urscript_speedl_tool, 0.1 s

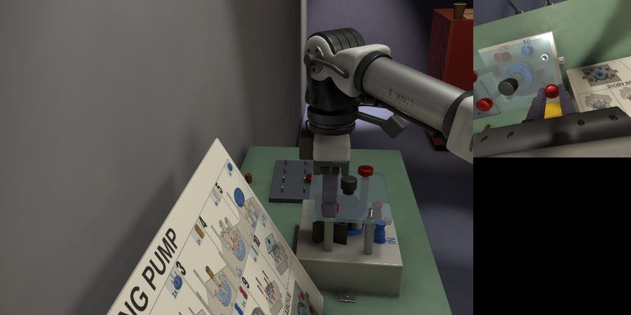R 123 355 620, 0 100 -1, -18 -1 -98, 25. Base. Camera 1348, -2 40 92, 100 5 0

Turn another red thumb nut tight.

speedl(in_tool([0.000, -0.009, 0.000, -0.01, 0.00, -0.06]), a=5)
rq_move(175)
set_base([0.000, 0.000, 0.00])
